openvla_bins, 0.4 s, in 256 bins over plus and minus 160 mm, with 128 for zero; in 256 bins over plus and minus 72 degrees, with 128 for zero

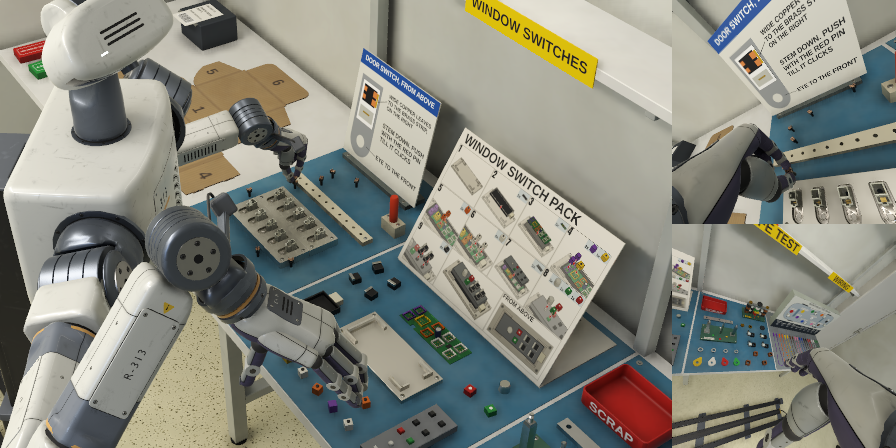R -38 168 1141, 0 78 63, 100 3 -4, 96, tips 15 -12 123, 21 106 124, 4 106 125, -13 107 122, -28 104 102. L -90 -105 2230, 2 75 66, -58 55 -60, 0, tips 15 -38 124, 16 -58 126, 6 -44 71, -10 -41 63, -21 -39 57. Base. Camera 1392, 0 -78 -63

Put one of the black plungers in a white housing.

128 128 128 128 128 128 255 128 128 128 128 128 128 128 128 128 128 128 128 128 128 128 111 134 134 128 146 142 0 129 129 128 128 128 128 128 128 127 128 128 127 128 128 128 128 128 128
